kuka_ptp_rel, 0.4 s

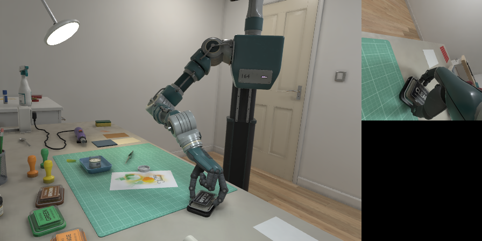R joints 22 38 -33 94 61 -56 -57, 540 -143 27, 29 -9 -95, 29 96 0, 56, tips 15 11 124, 24 82 126, 7 81 125, -10 41 62, -21 40 56. Torso joints 729. Camera 1180 -130 361, -97 -14 -18, -16 99 5

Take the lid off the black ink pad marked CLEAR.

PTP_REL {A1 1.10, A2 1.33, A3 0.66, A4 3.20, A5 0.26, A6 -2.58, A7 2.67}
GRIP(40.2)
SET_thumb({thumb_x -0.1, thumb_y 6.2, thumb_z -1.6})
SET_index({index_x -0.2, index_y -3.2, index_z -0.7})
SET_middle({middle_x -0.4, middle_y -3.9, middle_z -1.4})
SET_ring({ring_x 0.0, ring_y 0.4, ring_z -1.0})
SET_little({little_x -0.3, little_y 0.1, little_z -1.0})
